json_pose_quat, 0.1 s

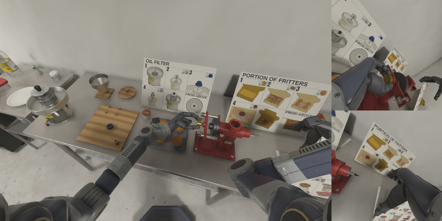R 358 -477 1071, 0 0 -100, 91 -42 0, 96, tips 15 -12 123, 21 106 124, 4 106 125, -13 107 122, -28 104 102. L 485 -146 991, -25 -97 0, -97 25 -5, 21, tips 14 -28 124, 24 -62 125, 6 -64 125, -10 -43 56, -22 -42 51. Base. Head 0 50. Camera 111 -1 1526, 64 0 -77, 0 -100 0
{"right": {"position": [0.358, -0.477, 1.071], "rotation": [0.002, -0.843, -0.538, 0.000], "gripper": 0.096, "thumb": [0.015, -0.012, 0.123], "index": [0.021, 0.106, 0.124], "middle": [0.004, 0.106, 0.125], "ring": [-0.013, 0.107, 0.122], "little": [-0.028, 0.104, 0.102]}, "left": {"position": [0.485, -0.146, 0.991], "rotation": [0.546, 0.419, -0.571, 0.447], "gripper": 0.021, "thumb": [0.014, -0.028, 0.124], "index": [0.024, -0.062, 0.125], "middle": [0.006, -0.064, 0.125], "ring": [-0.010, -0.043, 0.056], "little": [-0.022, -0.042, 0.051]}, "base": [0.000, 0.000, 0.000], "head": [0.002, 0.871]}

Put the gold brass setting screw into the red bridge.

{"right": {"position": [0.357, -0.477, 1.071]}, "left": {"position": [0.484, -0.147, 0.992], "rotation": [0.474, 0.329, -0.627, 0.524], "thumb": [0.013, -0.026, 0.124], "index": [0.023, -0.063, 0.125], "middle": [0.005, -0.066, 0.125], "little": [-0.021, -0.042, 0.051]}}
